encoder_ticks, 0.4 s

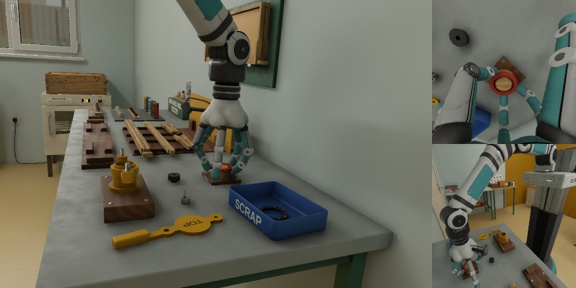R joints -13 78 56 0 46 29, 717 156 35, 0 0 -100, 96 -28 0, 50, tips 0 -33 147, 113 -36 129, 19 26 147, -20 27 147, -112 -37 129. Torso joints 888. Base. Camera 371 -467 257, 45 86 -24, 89 -45 6
1897,2937,2680,2050,2572,2380,50,0,-33,147,113,-36,129,19,26,147,-20,27,147,-112,-37,129,888,0,0,2048

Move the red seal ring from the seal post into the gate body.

1896,2914,2702,2050,2574,2381,30,0,-26,144,103,-33,137,16,21,145,-16,22,144,-104,-34,137,888,0,0,2048
